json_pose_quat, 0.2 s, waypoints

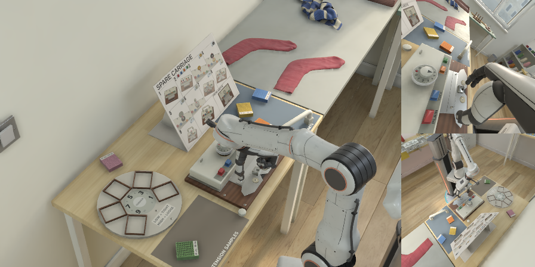R 306 -348 77, -1 5 -100, -67 -74 -2, 88, tips 21 15 177, 33 122 178, 9 125 178, -14 57 94, -30 55 85. Base. Camera 277 847 1391, 12 -71 -70, -98 -19 1
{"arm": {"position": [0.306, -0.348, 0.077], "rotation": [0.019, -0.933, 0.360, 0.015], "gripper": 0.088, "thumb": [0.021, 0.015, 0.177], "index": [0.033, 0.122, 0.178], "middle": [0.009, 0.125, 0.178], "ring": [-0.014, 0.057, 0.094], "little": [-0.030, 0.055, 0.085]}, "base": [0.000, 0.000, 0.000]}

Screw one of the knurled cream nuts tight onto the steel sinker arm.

{"arm": {"position": [0.309, -0.337, 0.087], "rotation": [0.027, -0.916, 0.400, 0.008], "gripper": 0.069, "thumb": [0.021, 0.025, 0.177], "index": [0.033, 0.111, 0.178], "middle": [0.009, 0.113, 0.178], "little": [-0.030, 0.056, 0.084]}}
